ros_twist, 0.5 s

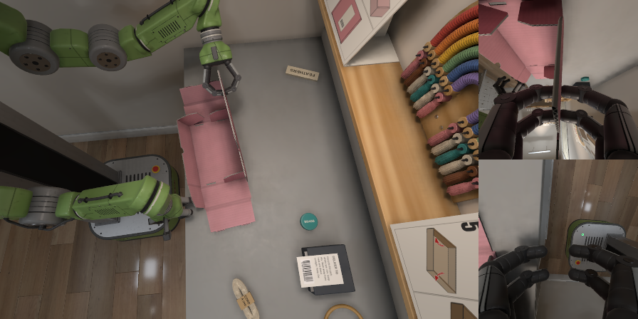R 381 -231 20, -7 0 -100, -99 -10 7, 26, tips 18 -21 130, 18 21 130, -18 22 131, -18 -21 131. L 596 69 185, 8 -77 -64, 100 6 6, 0, tips 19 9 130, 18 -5 130, -18 -5 130, -18 9 130. Base. Camera 595 -368 799, 3 35 -94, 99 -14 -2

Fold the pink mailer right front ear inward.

right_twist: {linear: {x: 0.121, y: -0.001, z: 0.012}, angular: {x: 0.00, y: -0.11, z: 0.00}}
right_gripper: {position: 0.040}
right_thumb: {thumb_x: 0.000, thumb_y: -0.015, thumb_z: 0.002}
right_index: {index_x: 0.000, index_y: 0.013, index_z: 0.000}
right_middle: {middle_x: 0.000, middle_y: 0.013, middle_z: 0.000}
right_ring: {ring_x: 0.000, ring_y: -0.018, ring_z: 0.000}
left_twist: {linear: {x: 0.000, y: 0.000, z: 0.000}, angular: {x: 0.00, y: 0.00, z: 0.00}}
left_gripper: {position: 0.000}
left_thumb: {thumb_x: 0.000, thumb_y: 0.000, thumb_z: 0.000}
left_index: {index_x: 0.000, index_y: 0.000, index_z: 0.000}
left_middle: {middle_x: 0.000, middle_y: 0.000, middle_z: 0.000}
left_ring: {ring_x: 0.000, ring_y: 0.000, ring_z: 0.000}
cmd_vel: {linear: {x: 0.000, y: 0.000}, angular: {z: 0.000}}
